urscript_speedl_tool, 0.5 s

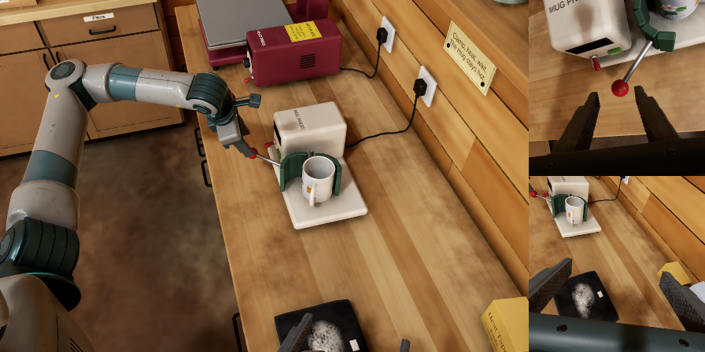R 101 656 258, 35 56 75, 93 -12 -35, 128. L -79 851 849, 24 91 34, 18 30 -94, 52. Camera 1889, -3 76 65, 100 4 0

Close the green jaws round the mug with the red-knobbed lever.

speedl(in_tool([0.000, 0.000, 0.000, 0.00, 0.00, 0.00]), a=5) # right
rq_move(0) # right
speedl(in_tool([-0.003, 0.008, 0.085, -0.11, 0.04, 0.47]), a=5) # left
rq_move(152) # left
